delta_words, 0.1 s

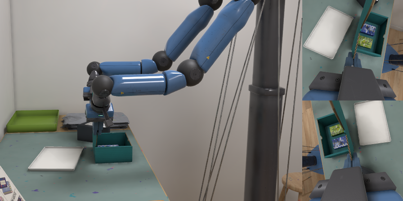R -251 382 1766, 4 83 -56, -100 0 -7, 6. L -196 382 1471, -16 83 54, 96 0 29, 6. Base. Camera 527, 0 18 98, 100 -2 0

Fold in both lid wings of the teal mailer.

R right 13 near 1 cw 13 close 6 L right 11 away 5 ccw 13 close 6 B500500500
